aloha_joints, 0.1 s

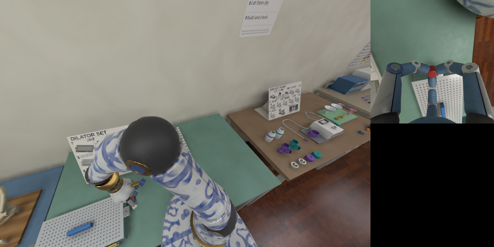R joints -54 23 2 118 -1 50 -87, 254 288 123, -11 -16 -98, -80 60 -1, 12, tips 0 -14 131, 12 7 130, -13 7 131. Torso joints 580. Base. Camera 17 123 769, 67 -25 -70, -34 -94 0
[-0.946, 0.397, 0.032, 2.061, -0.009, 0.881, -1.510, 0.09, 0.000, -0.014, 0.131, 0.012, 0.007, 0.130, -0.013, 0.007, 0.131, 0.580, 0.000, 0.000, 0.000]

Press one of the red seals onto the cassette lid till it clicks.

[-1.009, 0.482, 0.063, 1.951, -0.023, 0.910, -1.515, 0.00, 0.000, 0.001, 0.120, -0.007, -0.003, 0.115, 0.007, -0.004, 0.113, 0.581, 0.000, 0.000, 0.000]
